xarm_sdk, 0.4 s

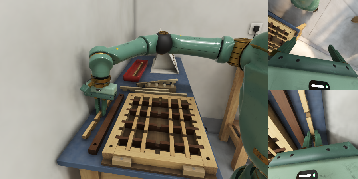R 677 -239 12, 8 -3 -100, 93 -36 9, 12. L 356 206 221, 0 0 -100, 0 100 0, 110. Base. Camera 644 323 361, -16 -89 -42, -98 17 0
right.set_servo_cartesian([677.0, -238.9, 12.3, 175.1, 0.0, 69.1])
right.set_gripper_position(91)
left.set_servo_cartesian([356.3, 206.5, 220.8, -179.9, -0.1, -179.9])
left.set_gripper_position(850)
base.move(0.0, 0.0, 0.0)

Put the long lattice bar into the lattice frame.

right.set_servo_cartesian([677.1, -239.0, 14.4, 175.1, 0.0, 69.1])
right.set_gripper_position(1)
left.set_servo_cartesian([356.2, 206.4, 220.9, -179.9, -0.1, -179.9])
base.move(0.2, 0.1, 0.0)
